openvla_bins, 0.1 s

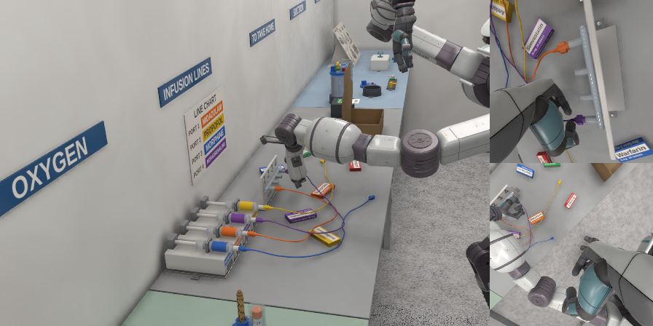R 534 -330 1817, 1 79 -61, 20 60 78, 16, tips 24 33 133, 26 83 135, 9 55 93. L 191 35 2085, 10 16 98, -29 -94 19, 6, tips 24 -40 133, 26 -77 136, 9 -55 93. Base. Camera 907, -7 -92 -38

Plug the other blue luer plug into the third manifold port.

128 128 128 128 128 128 34 128 128 128 128 128 128 128 128 128 129 127 123 128 128 128 13 128 128 128 128 128 128 128 128 128 128 128 128
